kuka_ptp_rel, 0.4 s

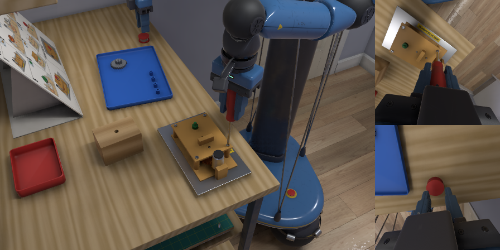R joints 101 -8 102 0 -94 -57, 20 -517 55, 0 0 -100, -69 -72 0, 30. L joints -38 23 86 0 -109 -161, 466 -86 180, 0 0 -100, 32 95 0, 27. Torso joints 841. Base. Camera 1045 14 723, -66 -23 -72, -34 94 0

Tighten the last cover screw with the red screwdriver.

R: PTP_REL {A1 -0.10, A2 0.00, A3 -0.04, A4 -0.03, A5 0.03, A6 0.09}
L: PTP_REL {A1 0.08, A2 0.15, A3 -0.07, A4 0.02, A5 -0.19, A6 48.94}
L: GRIP(0.3)
